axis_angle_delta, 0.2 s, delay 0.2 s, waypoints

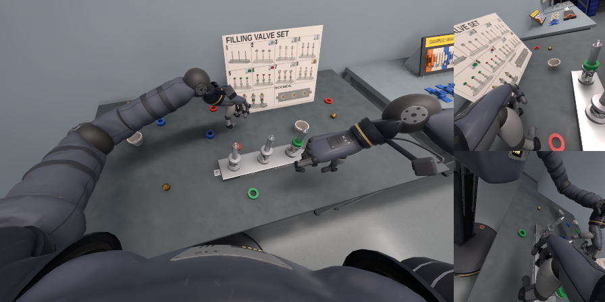R 331 -225 105, -6 -1 -100, -5 100 -1, 28, tips 16 17 108, 16 77 108, 7 43 73, -10 41 66, -21 40 59. L 533 -22 79, -22 -27 -94, -78 63 0, 29, tips 15 -16 107, 16 -78 108, 6 -44 74, -10 -40 66, -21 -39 60. Base. Camera 120 4 505, 55 3 -83, 6 -100 0

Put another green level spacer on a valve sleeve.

right position: -1.1 4.4 -2.3; rotation: 0.05 0.10 0.99 5.0; gripper: 2.3; thumb: 0.1 0.2 0.0; index: 0.1 -0.2 -0.1; middle: 0.0 0.0 -0.2; ring: 0.0 0.0 -0.2; little: 0.0 0.0 -0.2
left position: 2.2 4.7 -0.4; rotation: 0.09 0.05 -0.99 2.0; thumb: 0.0 0.0 0.0; index: 0.0 -0.1 -0.1; middle: 0.0 0.0 0.0; ring: 0.0 -0.1 -0.1; little: 0.0 0.0 0.0
